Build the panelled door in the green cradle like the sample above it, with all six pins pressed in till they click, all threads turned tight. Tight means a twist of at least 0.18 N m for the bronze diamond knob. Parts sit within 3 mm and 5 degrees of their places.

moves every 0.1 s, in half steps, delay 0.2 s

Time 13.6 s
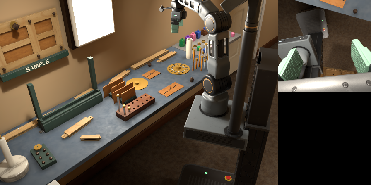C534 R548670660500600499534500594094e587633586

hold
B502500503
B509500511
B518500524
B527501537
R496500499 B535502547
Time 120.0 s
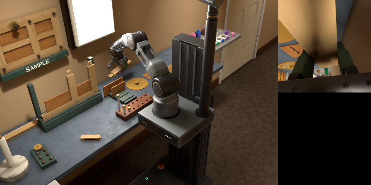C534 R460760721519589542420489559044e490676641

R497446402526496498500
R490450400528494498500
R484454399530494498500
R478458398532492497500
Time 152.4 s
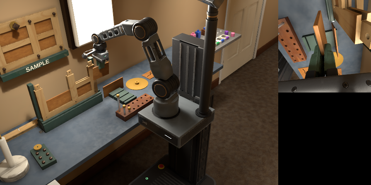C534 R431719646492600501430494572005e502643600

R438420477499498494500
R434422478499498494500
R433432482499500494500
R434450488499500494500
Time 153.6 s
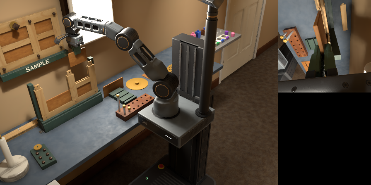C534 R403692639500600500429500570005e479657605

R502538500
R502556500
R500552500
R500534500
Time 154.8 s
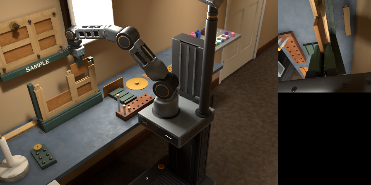C534 R403714639501600500429500570005e480656604

R500528500
R500518500
R500516500
R500510500
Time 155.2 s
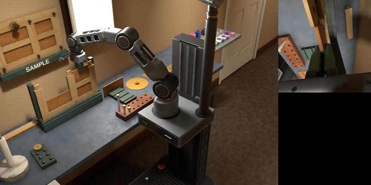C534 R403721639500600500429500570005e479657605

hold
hold
R500500500500500500517
hold
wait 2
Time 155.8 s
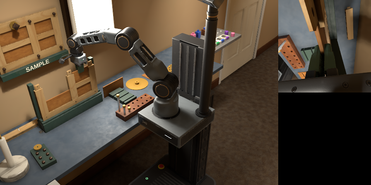C534 R403722639500600500429500570005e479657605

hold
hold
hold
hold
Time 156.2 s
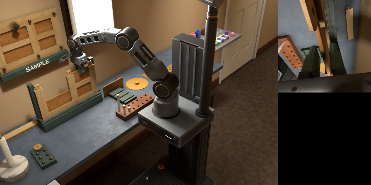C534 R403722639500600500429500570022e479657605

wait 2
R500484500
R500464500
R500440502
R501424506500500500523
R510416518
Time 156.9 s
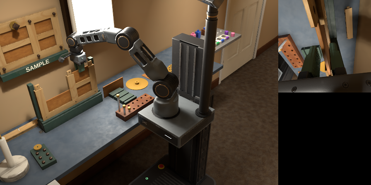C534 R403717639500600500429500570022e480656604

R524422527
R555452529
R583484525
R598514518
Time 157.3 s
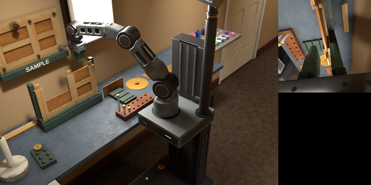C534 R405702642500600500429500570022e482655605

R599534513
R594552510498502502500
R586562510495504507500
R567568514491508516500
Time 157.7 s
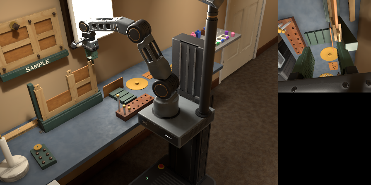C534 R425704647500600500429500570045e496645602

R545570521489510525500
R526572527486512532500
R513574532485512534500
R496576540487510534500
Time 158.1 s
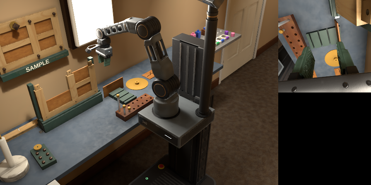C534 R440720650485599493434495575045e507641601

R479580545487506534500
R464580551486500530500
R451578556485496526500
R443574556488490519500
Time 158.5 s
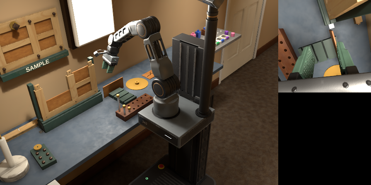C534 R438736659460590485441488580045e502647613

R438570554488486513500
R433568551491480504500
R429570548491476498500
R429570542492476493500
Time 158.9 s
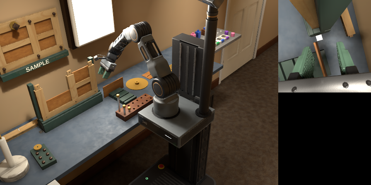C534 R426752671451583473437488576045e491664631

R436566536494480491500
R454556522497488495500
R469542509
R485522499
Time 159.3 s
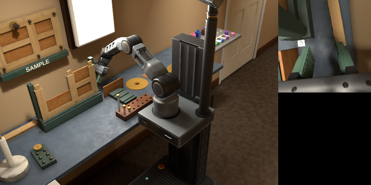C534 R414765679460583462426494567045e482684639

hold
R498500500
hold
hold
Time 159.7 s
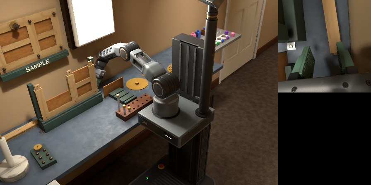C534 R410771680461583461424495565045e479692641

R473508481500498498500
R447518462
R434526453
R440524458
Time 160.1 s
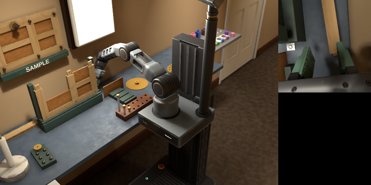C534 R407772678462584461424496565045e476695639

R458524468
R475526479
R484528485
R489528486
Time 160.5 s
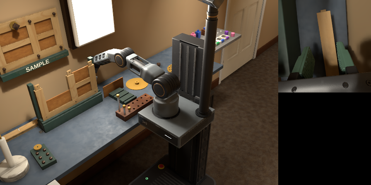C534 R396777670462584461424496564045e471700637

R497516488497500497500
R505504493494500491500
R505498497494500493500
hold
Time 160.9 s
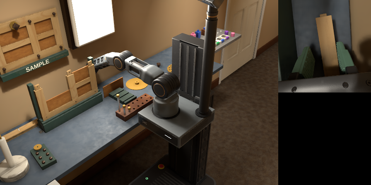C534 R394782667464584459424498565045e469705636

hold
R502500500500500500460
R500500500500500500460
R500500500500500500460
hold
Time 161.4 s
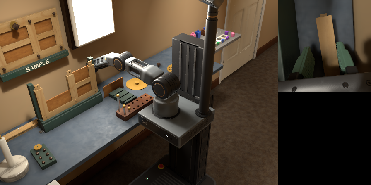C534 R395782667465584458424501565045e469705636

R500500500500500500461
hold
hold
hold
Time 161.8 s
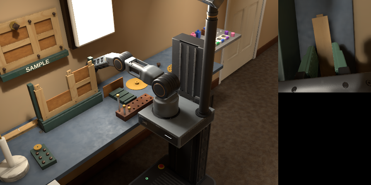C534 R395782667465584458424501565029e469706636

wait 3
R503482497
R506466499
R516456509506498499500
R529458522512496497500
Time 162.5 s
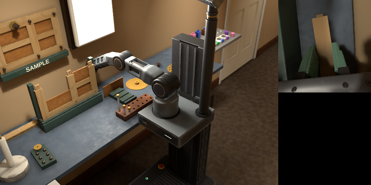C534 R395778667465584458424501565029e470702636

R543466540520492498500
R552478552528490496500
R557484555532488495500
R561486552534488495500
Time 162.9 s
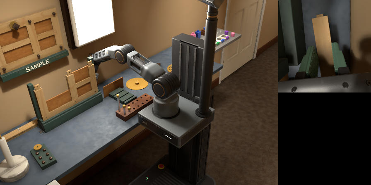C534 R402772673468588466421495561029e473694636

R565484545536486494500
R567478535537486492500
R565466517535484490500
R559454499532482489500
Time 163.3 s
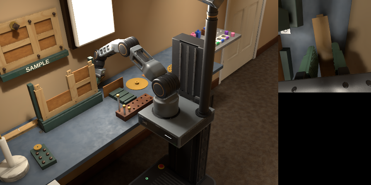C534 R417768684475596490415483549029e480678634

R554438486530478485500
R546426476527478482500
R540418469526478480500
R537420463524478480500
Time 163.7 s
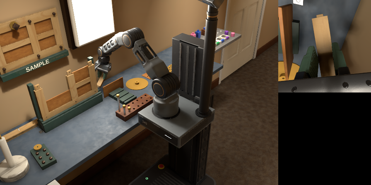C534 R429756682484598508407482531029e487662625

R537428455524476478500
R536436449522476477500
R528444443521478475500
R520450440521480475500
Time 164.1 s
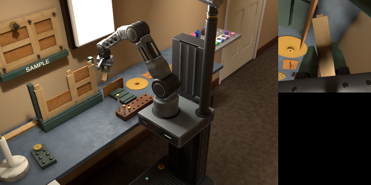C534 R437740673496597524401493512029e494650612

R509454437521480475500
R500456436521480475500
R493458438521480473500
R487458439521480473500
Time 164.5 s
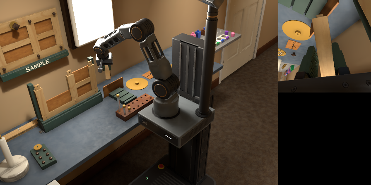C534 R440731662507592538400508498029e498645603

R481460441521482473500
R477462444521482475500
R472466445521480475500
R466470448521480473500
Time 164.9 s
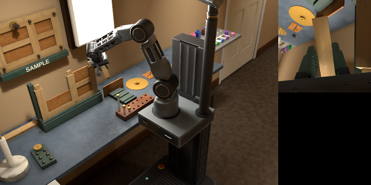C534 R436721648519581556406531486029e498643594

R459474452519480473500
R453480455519480473500
R451482455521480473500
R450484458521480473500
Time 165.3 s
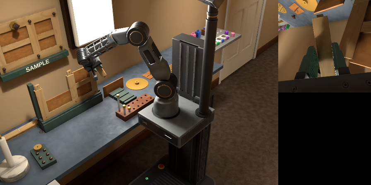C534 R427715637524567570417552478029e491645589

R448484458519480473500
R448484460519480473500
R446484461519480473500
R446486459519480473500
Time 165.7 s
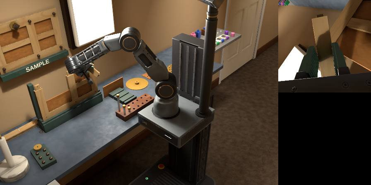C534 R416712628524551582433570476029e482651585

R444486459521480473500
R444486461521480473500
R442486461521480473500
R440488462519478473500
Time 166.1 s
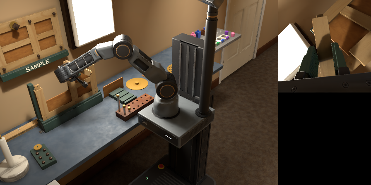C534 R404708619520534592452585479029e472659579

R439488462518478471500
R439490464519480473500
R437492467521480473500
R432492468521478473500
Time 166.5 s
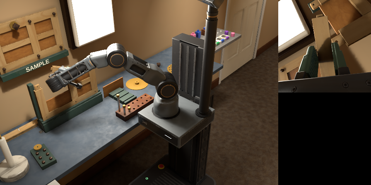C534 R391706611511518598474595485029e465668574

R431494474519478473500
R430498480517480476500
R443502490512484481500
R456504495510488488500
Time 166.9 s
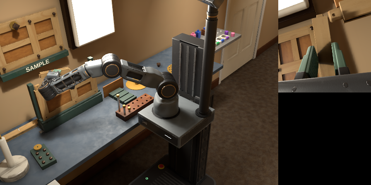C534 R379705606500505600493600495029e459676571

R476500501505492495500
R492500502
hold
hold
